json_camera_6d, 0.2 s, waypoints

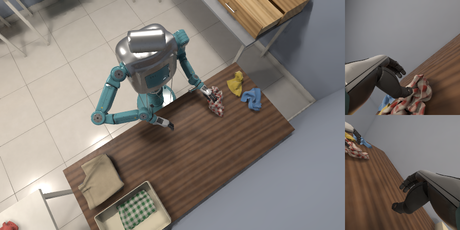R -30 82 1338, 31 40 86, 87 25 -43, 45, tips 15 17 124, 21 76 125, 4 77 125. L 316 -117 1503, 53 65 55, -54 -24 81, 40, tips 15 -19 124, 21 -74 125, 4 -75 125. Base. Camera 1487, 0 -29 -96
{"right": {"position": [-0.030, 0.082, 1.338], "rotation": [0.386, -0.881, 0.274, 0.868, 0.246, -0.432], "gripper": 0.045, "thumb": [0.015, 0.017, 0.124], "index": [0.021, 0.076, 0.125], "middle": [0.004, 0.077, 0.125]}, "left": {"position": [0.316, -0.117, 1.503], "rotation": [-0.658, 0.720, -0.221, -0.536, -0.243, 0.809], "gripper": 0.040, "thumb": [0.015, -0.019, 0.124], "index": [0.021, -0.074, 0.125], "middle": [0.004, -0.075, 0.125]}, "base": [0.000, 0.000, 0.000]}

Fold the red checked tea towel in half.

{"right": {"position": [-0.030, 0.082, 1.338], "rotation": [0.387, -0.881, 0.274, 0.868, 0.246, -0.432], "gripper": 0.044, "thumb": [0.015, 0.017, 0.124], "index": [0.021, 0.077, 0.125], "middle": [0.004, 0.076, 0.125]}, "left": {"position": [0.321, -0.109, 1.514], "rotation": [-0.659, 0.719, -0.222, -0.537, -0.242, 0.808], "gripper": 0.041, "thumb": [0.015, -0.019, 0.124], "index": [0.021, -0.074, 0.125], "middle": [0.004, -0.075, 0.125]}, "base": [0.000, 0.000, 0.000]}
